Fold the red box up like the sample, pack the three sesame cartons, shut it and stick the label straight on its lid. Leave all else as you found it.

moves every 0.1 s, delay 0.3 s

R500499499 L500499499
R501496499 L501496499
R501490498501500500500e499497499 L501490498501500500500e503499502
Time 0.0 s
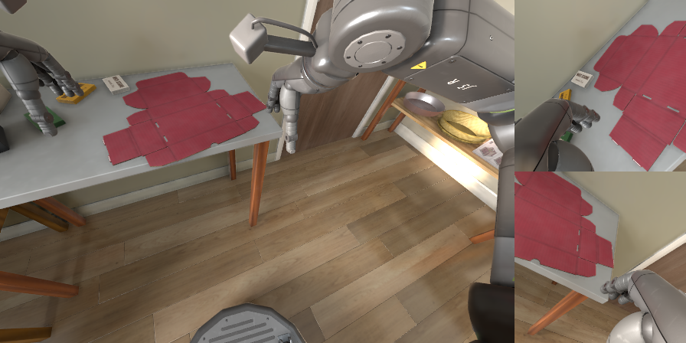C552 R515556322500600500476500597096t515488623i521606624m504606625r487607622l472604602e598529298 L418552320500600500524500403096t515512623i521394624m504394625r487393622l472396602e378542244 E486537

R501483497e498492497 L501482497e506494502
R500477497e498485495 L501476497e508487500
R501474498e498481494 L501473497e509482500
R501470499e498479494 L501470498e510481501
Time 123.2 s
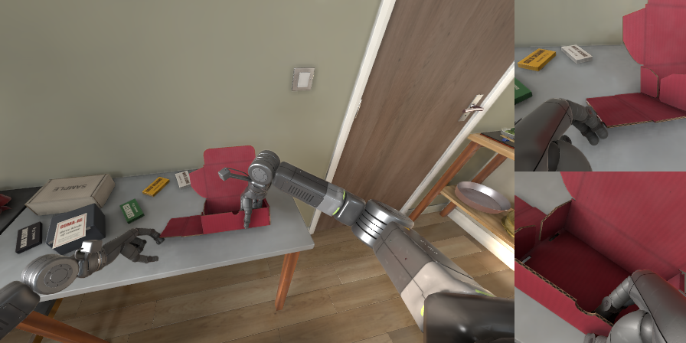C539 R493630341492585448477549584000t516532625i525545624m507545622r490543556l478542550e573592313 L425637322566574512517501401042t515482624i523425625m507425625r490460566l479461560e375595217 E486537

R502522492506500502500 L509494501504504498500
R502523491506500502500 L510490502508508499500i501499500
R503523491505499501500 L510485503511511501500
R502517493502499500500 L511482504513513502500i501498501
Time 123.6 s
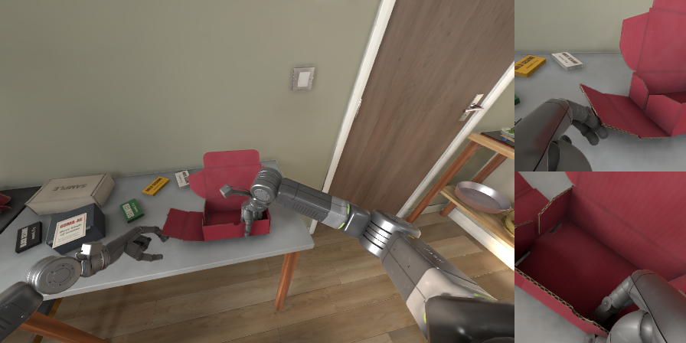C539 R493638338490590457476540589000t516532625i525545624m507545622r490543556l478542550e577597309 L429635322570571513513505401042t515482624i523425625m507425625r490460566l479461560e375595218 E486537

Rt500522492i496495497m498497499 L512484505514513503500
R503514495 L513487506514513503500
L515488507514514502500
L517488507513514502500
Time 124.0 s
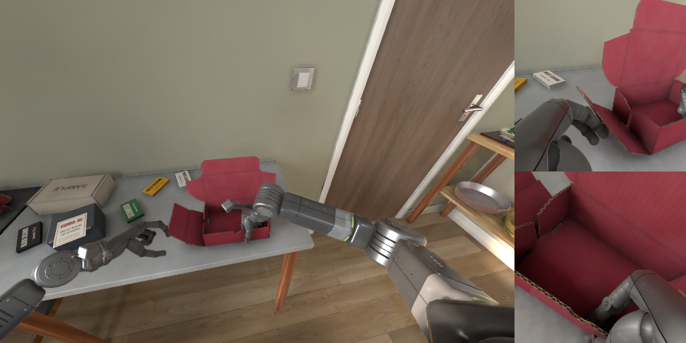C539 R492643337488593467475530592000t517532625i524545624m507545621r490543556l478542550e580600306 L433630324571569513499519402042t515482624i524425625m507425625r490460566l479461560e377598220 E486537

L519489508513514502500
L520491508514513502500
L520494508514513502500i500500499
L520495508514513503500
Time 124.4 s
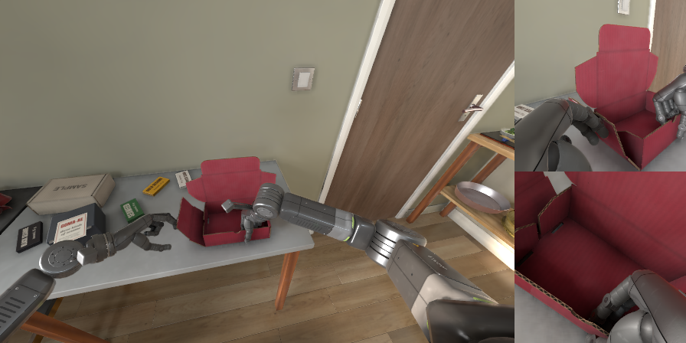C539 R492643337487593466474530592000t515532624i522546623m505545621r490543556l478542550e580600306 L438625326571569512480537409043t515482624i524424626m507425625r490460566l479461560e381604224 E486537

L519496509514514503500
L517497509513513502500i500499500
L515499508513513502500
L512500507513513502500
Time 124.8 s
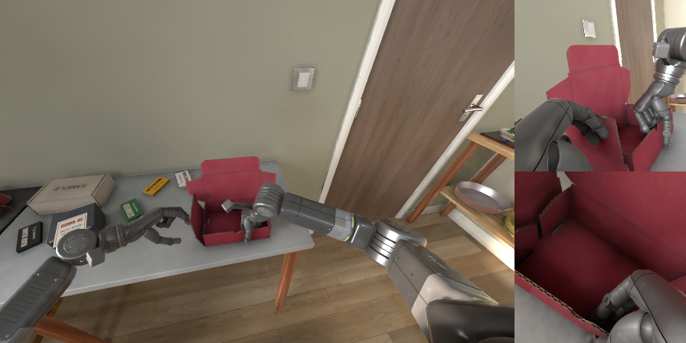C539 R492643337487593466474530592000t515532624i522546623m505545621r490543556l478542550e580600306 L446622329571569513462553424042t515482624i524425625m507425625r490460566l479461560e388610231 E486537

L511501508514513503500
L511502508514513503500
L511503508513513503500
L511504508513514503500i500498501
